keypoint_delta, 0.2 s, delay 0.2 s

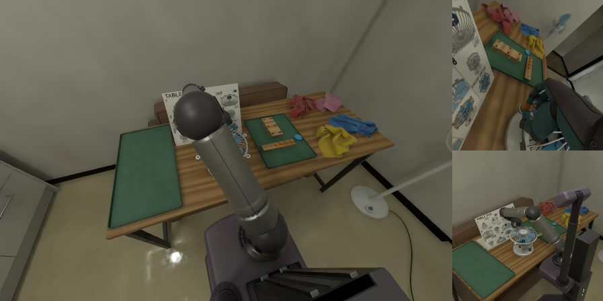R -17 543 575, 4 100 0, 100 -4 3, 3, tips 18 34 107, 19 58 109, 7 45 62, -10 43 56, -22 42 51. Base. Camera 708, 0 79 62, 100 0 0

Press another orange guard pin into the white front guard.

R495480501485500500512499501t499490500i499510499m500499506r500500504l500500503 B500500500
